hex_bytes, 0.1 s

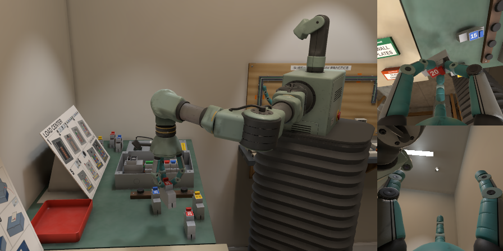R 440 258 1511, -8 -99 -13, -51 -8 85, 142, tips 0 -82 147, 71 41 147, -71 41 147. L -65 444 899, -1 100 1, -40 -1 91, 22, tips 0 19 145, 17 -9 145, -17 -9 145. Base. Camera 604, 0 29 96, 100 -1 0

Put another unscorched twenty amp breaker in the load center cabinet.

80080080080080080000080080080080080080080080080079A9617E17D97FC84EF29800800800800800800800800800800800800
